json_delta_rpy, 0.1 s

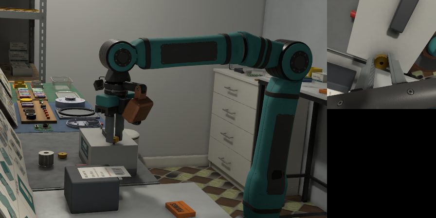R 539 91 108, 0 0 -100, -75 -66 0, 26. Base. Camera 708 1407 465, -22 -95 -20, -98 21 6

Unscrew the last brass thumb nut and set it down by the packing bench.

{"arm": {"position": {"x": -0.5, "y": 0.6, "z": 0.1}, "rotation": {"roll": -0.1, "pitch": 0.1, "yaw": 11.1}, "grip": 0.16}}
